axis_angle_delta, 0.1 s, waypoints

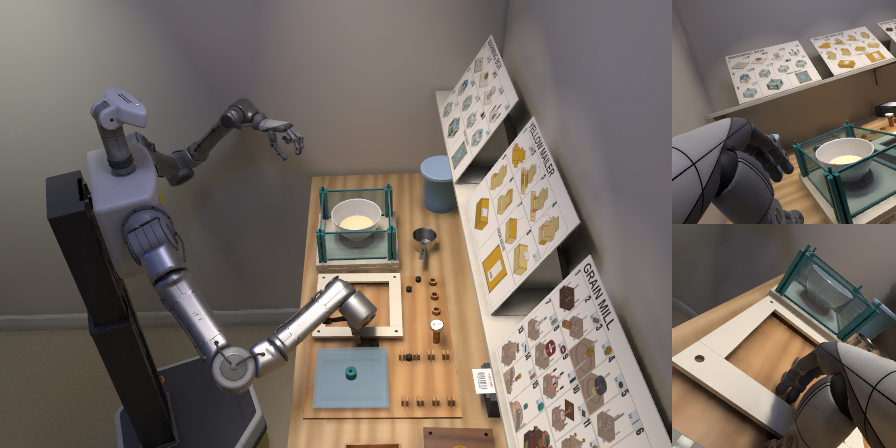R 553 -411 32, 1 2 -100, 40 92 2, 51, tips 13 17 134, 26 84 136, 7 84 135, -11 43 71. L 588 264 236, 19 -52 -83, -81 40 -44, 40, tips 14 -23 134, 26 -79 135, 7 -79 135, -11 -43 71. Base. Camera 139 -1576 1432, 24 74 -63, 93 -35 -6

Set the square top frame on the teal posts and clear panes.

right position: 0.0 0.0 0.1; rotation: 0.19 0.24 -0.95 0.2; gripper: 3.9; thumb: 0.1 0.7 0.0; index: 0.0 -0.6 0.0; middle: 0.0 -0.5 0.0; ring: 0.0 0.0 0.0
left position: 0.0 0.0 0.0; rotation: -1.00 -0.09 0.02 0.1; gripper: 3.9; thumb: 0.0 -0.1 0.0; index: -0.1 -0.1 0.0; middle: 0.0 0.0 0.0; ring: 0.0 0.0 -0.1
